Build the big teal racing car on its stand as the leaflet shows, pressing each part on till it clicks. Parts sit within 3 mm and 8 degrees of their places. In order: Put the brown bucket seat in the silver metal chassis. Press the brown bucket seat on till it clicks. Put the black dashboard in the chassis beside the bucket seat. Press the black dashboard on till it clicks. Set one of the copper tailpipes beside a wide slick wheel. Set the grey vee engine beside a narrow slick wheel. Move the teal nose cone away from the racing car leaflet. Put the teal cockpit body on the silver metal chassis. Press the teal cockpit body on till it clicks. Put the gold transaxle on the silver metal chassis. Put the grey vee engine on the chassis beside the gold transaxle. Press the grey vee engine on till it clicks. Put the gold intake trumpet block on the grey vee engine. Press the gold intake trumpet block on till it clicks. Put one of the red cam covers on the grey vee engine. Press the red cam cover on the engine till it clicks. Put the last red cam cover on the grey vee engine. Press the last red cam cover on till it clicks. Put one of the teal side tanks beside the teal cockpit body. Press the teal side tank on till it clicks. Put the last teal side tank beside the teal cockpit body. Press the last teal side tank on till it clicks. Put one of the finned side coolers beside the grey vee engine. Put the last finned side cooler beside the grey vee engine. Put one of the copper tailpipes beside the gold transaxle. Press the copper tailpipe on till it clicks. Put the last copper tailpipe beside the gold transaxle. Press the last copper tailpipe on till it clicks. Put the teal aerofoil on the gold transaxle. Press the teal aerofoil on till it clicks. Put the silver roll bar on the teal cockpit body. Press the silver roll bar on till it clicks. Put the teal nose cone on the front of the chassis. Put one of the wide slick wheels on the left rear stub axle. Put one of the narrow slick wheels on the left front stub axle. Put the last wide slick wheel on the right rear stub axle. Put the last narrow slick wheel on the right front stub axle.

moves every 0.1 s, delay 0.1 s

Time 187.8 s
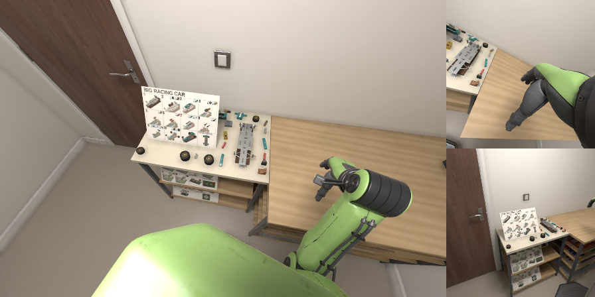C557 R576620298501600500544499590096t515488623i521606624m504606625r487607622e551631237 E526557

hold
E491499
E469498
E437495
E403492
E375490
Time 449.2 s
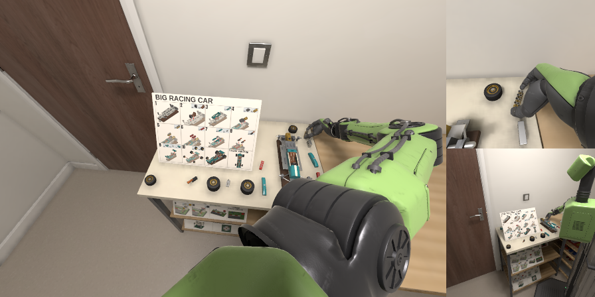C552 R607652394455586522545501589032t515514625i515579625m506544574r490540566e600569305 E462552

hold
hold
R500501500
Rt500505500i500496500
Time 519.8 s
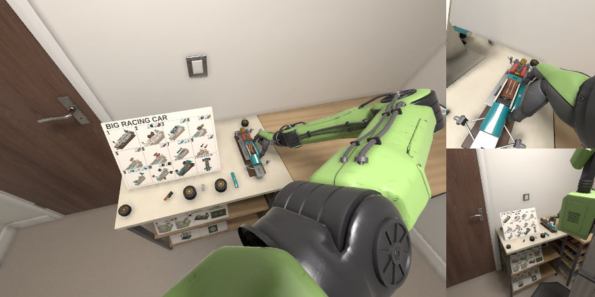C552 R541657371472596493475500597052t516502626i514592627m506546563r490543556e595557315 E462552

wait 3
Rt500498500i500501500
hold
hold
Rt500497500i500501500m500499503r500499502
Rt500495499i501504499m500498507r500498506
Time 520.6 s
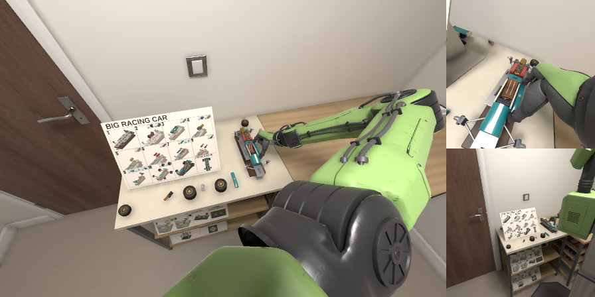C552 R541657371472596493475500597055t516500626i514594627m506545563r490543556e595557315 E462552

Rt500495499i501505499m500498507r500498506
Rt500496499i501505499m500499507r500498506
R500497499t499497500i500505499m500500505r500499504
R500492499r500499503e499491502
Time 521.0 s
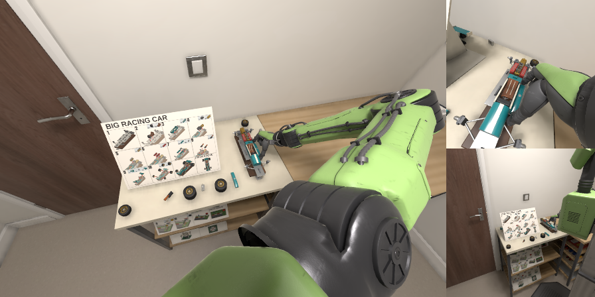C552 R540657371472596493475500597062t515494625i515599626m506543572r490540564e594557315 E462552

R500487500t500499500r500500502e499486502
R500487500m500500501e499486501
Rr500500501
R500498499
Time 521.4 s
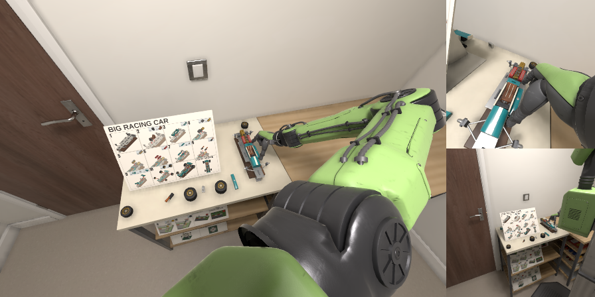C552 R541657371472596493475500597063t515493625i515599626m506543574r490540566e594557315 E462552

hold
hold
hold
R500500501501501500500t500506500i500496500
R500500502502501500500t500511500i500491500
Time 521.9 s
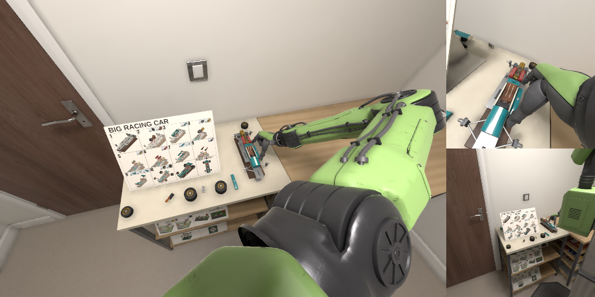C552 R541657371472596493475500597063t515493625i515599626m506543574r490540566e595557315 E462552

hold
Rt499509499
Rt499510500i500495499
Rt500511500i500491500
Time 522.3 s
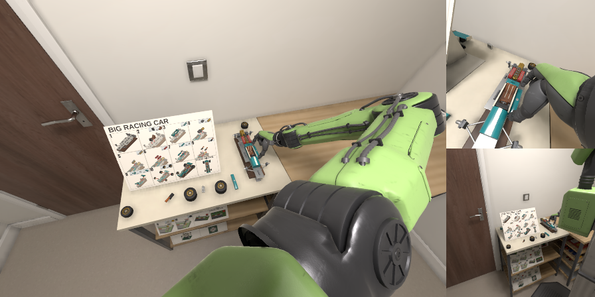C552 R541657371471596495476498597046t515506624i515590626m506543574r490540566e595558314 E462552

Rt500511500i500490500
Rt500509500i500490500
Rt500509500i500489500
Rt500509500i500487500
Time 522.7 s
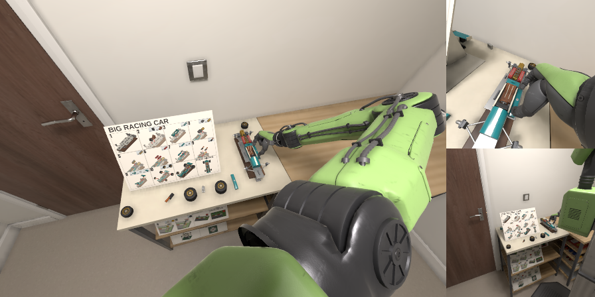C552 R541657371471596495476498597027t515518625i515578626m506543574r490540566e595558314 E462552

Rt500509500i500486500
Rt500510500i500492500
Rt500504500i500494500
Rt500504500
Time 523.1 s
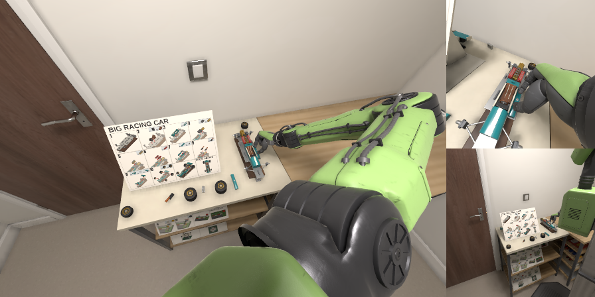C552 R541657371471596495476498597009t515529625i515564626m506543574r490540566e595558314 E462552

Rt501503499i501494498
Rt500502499i500499499
Rt500501500
R500500500
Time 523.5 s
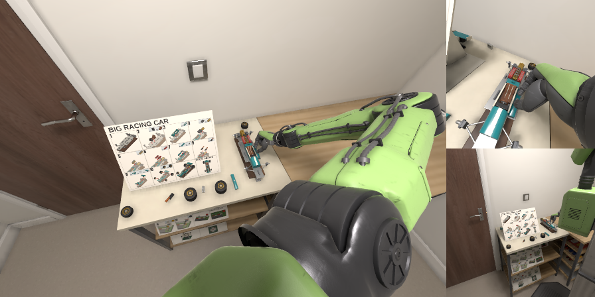C552 R541657371471596495476498597005t515532624i516560625m506543574r490540566e595558314 E462552

R500501500
R500502500
R500503500
R500505500
R500506500
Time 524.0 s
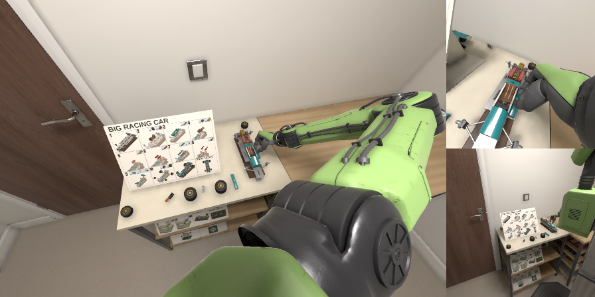C552 R541656372471596495476498597005t515532624i516561625m506543574r490540566e595558315 E462552

R500508500
R500501502e501500499
hold
Rt500501500
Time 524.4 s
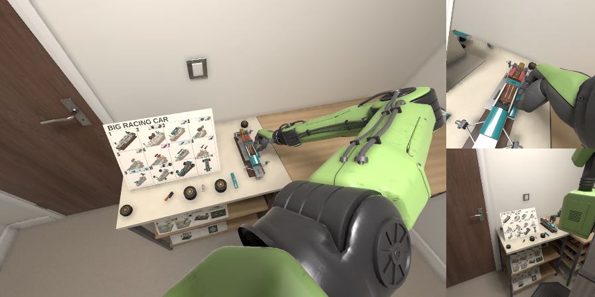C552 R540656373472596494476499597005t515532624i516561625m506543574r490540566e594556316 E462552

hold
hold
R500499500
R500494500e501495498
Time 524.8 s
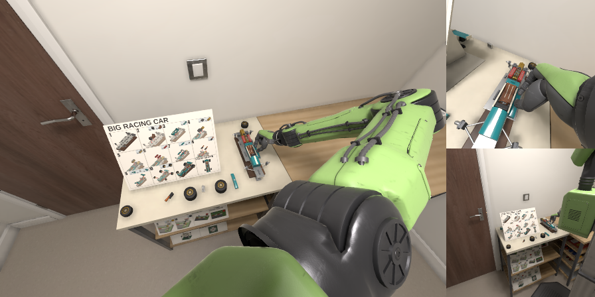C552 R541656372472596494476499597005t515532624i516561625m506543574r490540566e595557316 E462552

R499486500e501487499
R499478499e499479501
R500472499e498474503
R501470499e497473503
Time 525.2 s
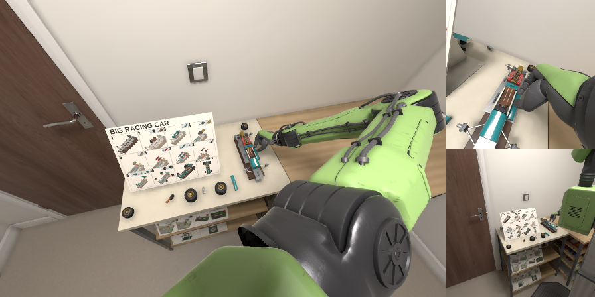C552 R540656372472596494476499597004t515533624i515561625m506543574r490540566e594556315 E462552

R501471499e498474502
R502473498e499476501
R502473497e500477500
R502473497e500477500
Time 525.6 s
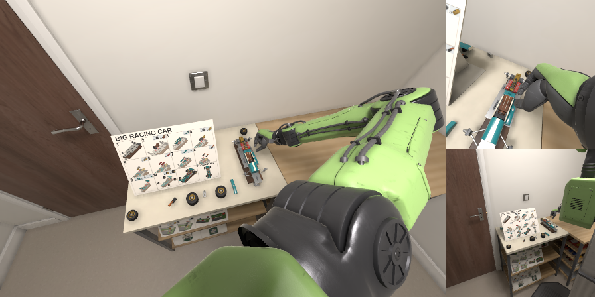C552 R540656372472596494476499597004t515533624i515561625m506543574r490540566e594555315 E462552

R501473498e500477500
R502478498e502479498
R502486498e502487497
hold
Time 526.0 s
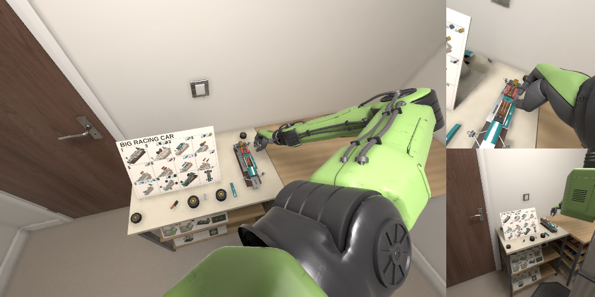C552 R541656372472596494476499597004t515533624i515561625m506543574r490540566e595557315 E462552

hold
hold
hold
hold
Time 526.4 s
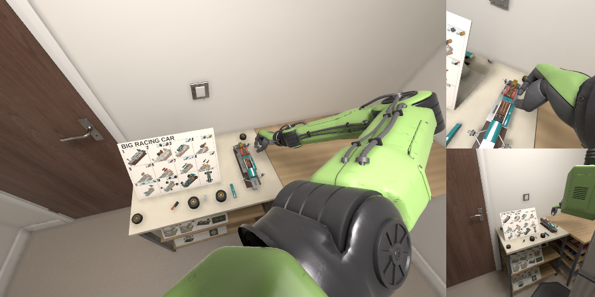C552 R541656372471596495476498597004t515533624i515561625m506543574r490540566e595557315 E462552

R505503498502503498500t500492500i499508500
R511508496503506495500t500483500i499517500
R518513493504509492500t500476500i499524500
R523515491505511490500t500473500i500526500
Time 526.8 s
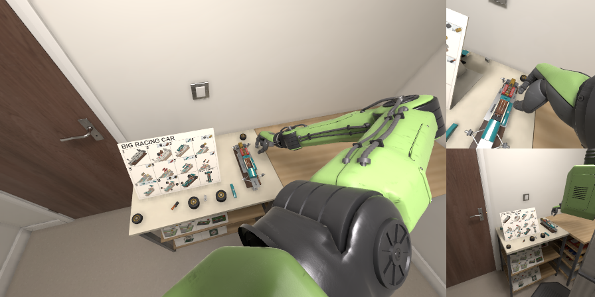C552 R544659371476597499481497598021t515522625i515572625m506543574r490540566e597561312 E462552

R525516488505512488500t500476500i500523500
R526514485504513487500
R525513481503513487500
R524513479502512487500
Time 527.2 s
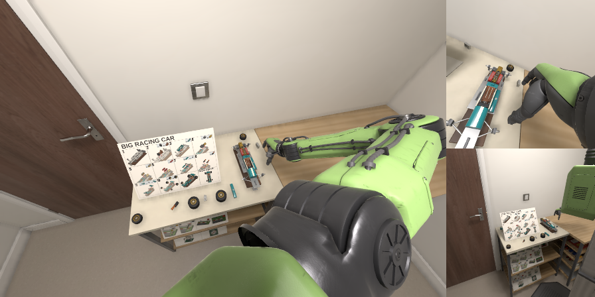C552 R555665366493599508498492600061t515495625i515599625m506543574r490540566e601569303 E462552

R524511476500512487500
R524510473499512487500
R522509470497512486500
R520507467496512486500
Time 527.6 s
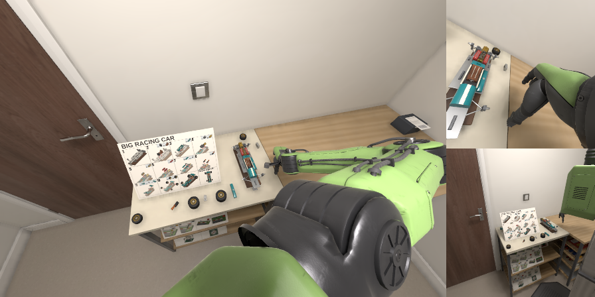C552 R566670356513599507514491599062t515494625i515599625m506543574r490540566e603578294 E462552

R519505464495511487500
R518505463494511487500
R516504462493511487500
R513502462492511488500
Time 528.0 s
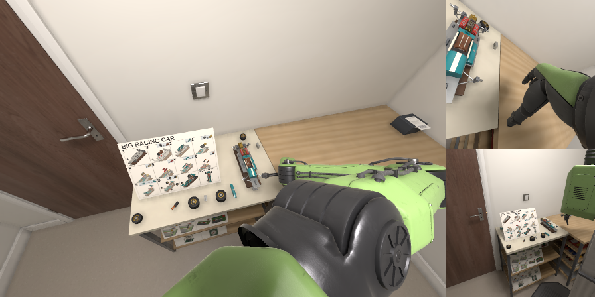C552 R574672341532595496529494596062t515494625i515599625m506543574r490540566e604585285 E462552

R510500465492509490500
R507499471493507492500
R505499478494505494500
R503499484496504496500
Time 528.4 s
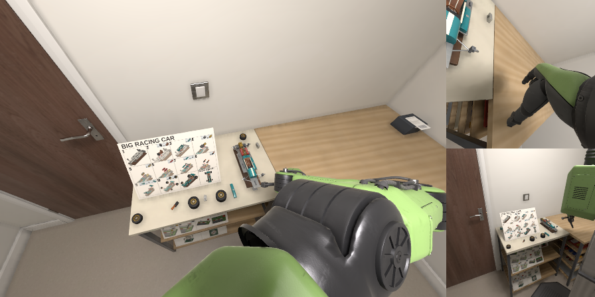C552 R579671327543589483539499592062t515494625i515599625m506543574r490540566e603591278 E462552

R501500491498503497500
R500500497499501499500
hold
hold
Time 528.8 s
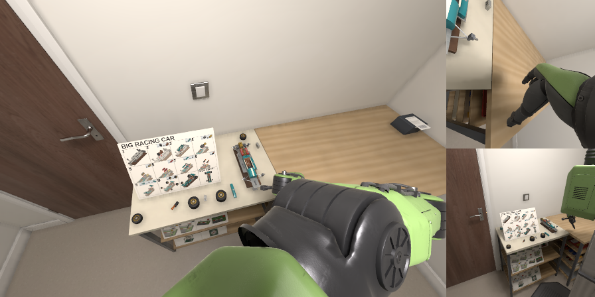C552 R580671324545587479542500591062t515494625i515599625m506543574r490540566e603592277 E462552

hold
B499500506
B496500518
B493500532
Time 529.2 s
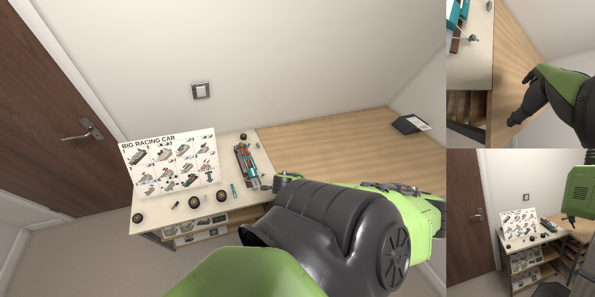C552 R580671324545587479542500591062t515494625i515599625m506543574r490540566e603592277 E462552

R499499500 B491500545
B489499556
R499500501 B487499566
R499500501 B486499572
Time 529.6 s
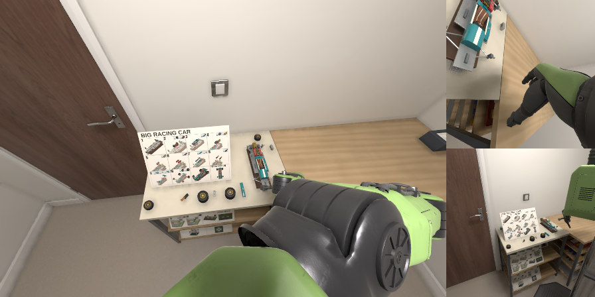C552 R579671324545587479542500591062t515494625i515599625m506543574r490540566e603592277 E462552

B485499576
B484499579
B484499579
B485499578
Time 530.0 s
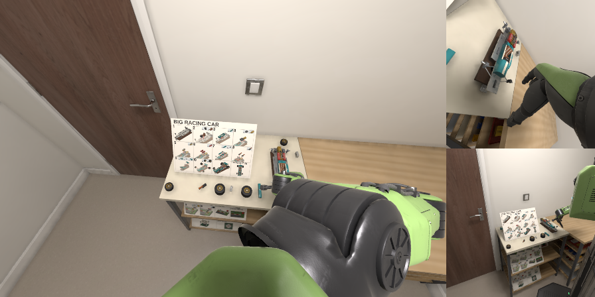C552 R579671324545587479542500591062t515494625i515599625m506543574r490540566e603592277 E462552

B486499573
B486499567
B488499557
B491499546
